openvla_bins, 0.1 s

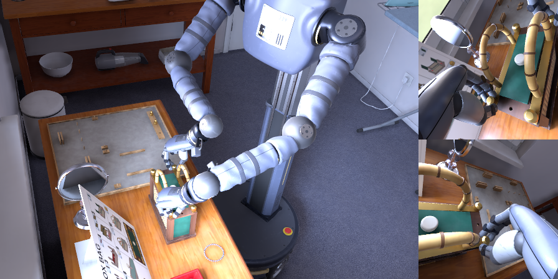R -116 89 1471, -9 74 66, -97 -23 12, 10, tips 14 34 124, 24 58 126, 6 59 125, -10 42 56, -22 42 51. L -115 222 1323, -9 74 67, 92 32 -23, 9, tips 15 -35 124, 24 -59 126, 6 -58 125, -10 -42 56, -22 -41 51. Base. Camera 1202, 9 -74 -67

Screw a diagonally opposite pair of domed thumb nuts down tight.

128 128 128 128 128 128 0 128 128 128 128 128 128 128 128 128 128 128 128 128 128 128 128 127 127 128 128 128 0 128 128 128 128 128 128 128 128 128 128 128 128 128 128 128 128 128 128
